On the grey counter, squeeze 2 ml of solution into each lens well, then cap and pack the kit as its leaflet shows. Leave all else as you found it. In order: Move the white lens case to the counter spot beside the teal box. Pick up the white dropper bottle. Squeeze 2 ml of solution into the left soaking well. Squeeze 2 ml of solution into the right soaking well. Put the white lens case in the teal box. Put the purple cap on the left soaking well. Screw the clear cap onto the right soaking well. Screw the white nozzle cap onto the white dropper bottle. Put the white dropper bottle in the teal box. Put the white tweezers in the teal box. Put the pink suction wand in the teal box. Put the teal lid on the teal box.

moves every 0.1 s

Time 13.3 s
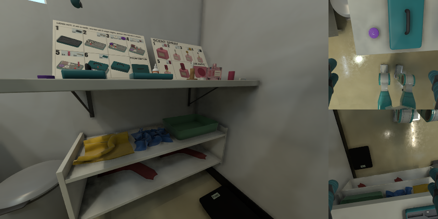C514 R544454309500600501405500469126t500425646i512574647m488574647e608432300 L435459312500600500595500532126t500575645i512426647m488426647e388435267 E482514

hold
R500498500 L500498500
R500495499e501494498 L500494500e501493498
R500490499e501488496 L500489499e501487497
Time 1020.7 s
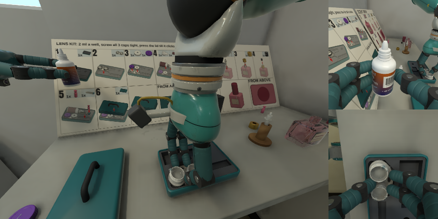C526 R511545284499600500473500596016t500481646i512516647m488512647e577462309 L445508316593519530531501405026t500522645i512479646m488479646e377451241 E486526

hold
R502500501
Rm500497499
Ri500496499m500496499
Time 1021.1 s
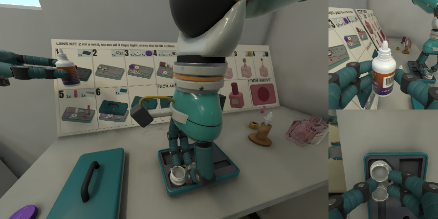C526 R511545284499600500473500596012t500484645i512515646m488512646e578462309 L445508316593519530531501405026t500522645i512479646m488479646e377451241 E486526

hold
hold
hold
R500501501
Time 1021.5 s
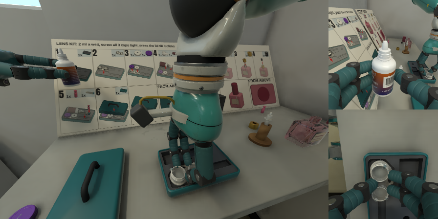C526 R511545284499600500473500596012t500484645i512514646m488512646e578462309 L445508316593519530531501405026t500522645i512479646m488479646e377451241 E486526

R500502501
R500503500
R500503500
R500500500
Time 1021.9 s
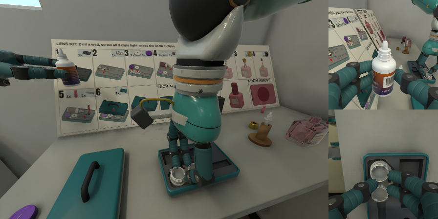C526 R511545285499600500473500596012t500484645i512514646m488512646e578463309 L445508316593519530531501405026t500522645i512479646m488479646e377451241 E486526

hold
hold
hold
hold
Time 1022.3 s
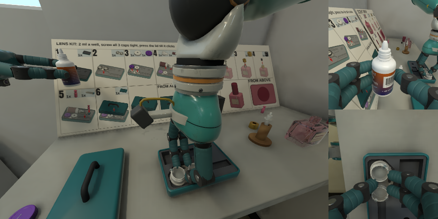C526 R511545284499600500473500596012t500484645i512514646m488512646e578463309 L445508316593519530531501405026t500522645i512479646m488479646e377451241 E486526

hold
hold
Rt500503499i500498500m500498499
Rt500501500i500499500m500499500
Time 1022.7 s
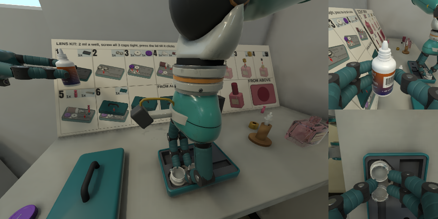C526 R511545284499600500473500596012t500484646i512514646m488512646e578463309 L445508316593519530531501405026t500522645i512479646m488479646e377451241 E486526

Rt500499500i500501500m500501500
Rt500497500i500503500m500503500
Rt500496500i500505500m500504500
Rt500496500i500505500m500504500
